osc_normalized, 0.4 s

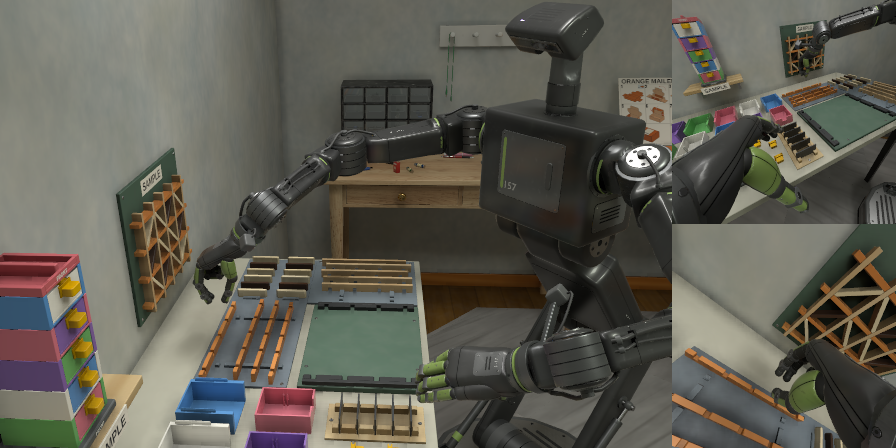R 705 -274 102, 4 -4 -100, 79 -60 5, 16, tips 15 31 125, 24 62 125, 6 62 126, -10 40 66, -21 39 59. L 533 272 146, -26 -46 -85, -70 70 -16, 96, tips 15 12 123, 21 -106 124, 4 -106 125, -13 -107 122, -28 -104 102. Base. Camera 1103 816 731, -50 -78 -38, -84 54 -2

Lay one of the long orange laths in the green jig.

[0.004, -0.004, -0.327, -0.011, -0.008, -0.001, 0.65, 0.000, 0.000, 0.000, 0.000, 0.000, 0.000, 0.000, 0.000, 0.000, 0.000, 0.000, 0.000, 0.000, 0.000, 0.000, 0.000, 0.000, 0.000, 0.000, 0.000, 0.000, -1.00, 0.000, 0.000, 0.000, 0.000, 0.000, 0.000, 0.000, 0.000, 0.000, 0.000, 0.000, 0.000, 0.000, 0.000, 0.000, 0.000, 0.000, 0.000]
